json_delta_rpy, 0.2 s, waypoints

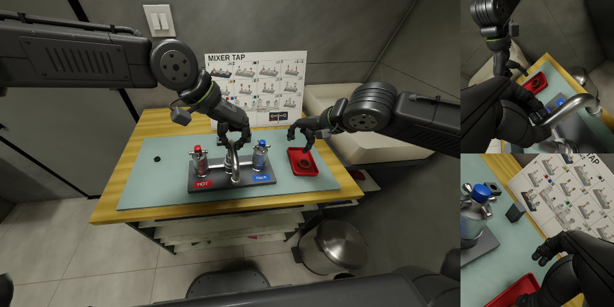R 450 -252 112, 0 0 -100, 96 29 0, 49, tips 12 8 105, 20 70 106, 6 70 105, -8 34 56, -18 33 50. L 397 -43 182, 0 0 -100, -2 100 0, 10, tips 13 -28 105, 20 -50 106, 5 -51 105, -8 -34 54, -18 -33 49. Base. Head -6 48. Camera 131 -9 445, 67 -7 -74, -10 -99 0

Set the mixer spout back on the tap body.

{"right": {"position": {"x": 0.1, "y": -0.1, "z": -0.1}, "rotation": {"roll": 0.2, "pitch": 0.0, "yaw": -0.4}, "grip": 0.62, "thumb": {"thumb_x": 0.3, "thumb_y": -0.6, "thumb_z": 0.0}, "index": {"index_x": -0.1, "index_y": -0.2, "index_z": 0.0}, "middle": {"middle_x": 0.0, "middle_y": 0.2, "middle_z": 0.0}, "ring": {"ring_x": 0.0, "ring_y": 0.1, "ring_z": -0.7}, "little": {"little_x": 0.3, "little_y": 0.5, "little_z": -0.3}}, "left": {"position": {"x": 7.7, "y": 0.3, "z": -1.2}, "rotation": {"roll": -0.3, "pitch": 0.6, "yaw": 0.2}, "grip": 0.00, "thumb": {"thumb_x": 0.8, "thumb_y": -10.2, "thumb_z": -3.4}, "index": {"index_x": -0.8, "index_y": 5.7, "index_z": -1.6}, "middle": {"middle_x": -0.3, "middle_y": 4.6, "middle_z": -1.7}, "ring": {"ring_x": 0.0, "ring_y": 0.0, "ring_z": -1.2}, "little": {"little_x": 0.1, "little_y": 0.0, "little_z": -1.5}}}
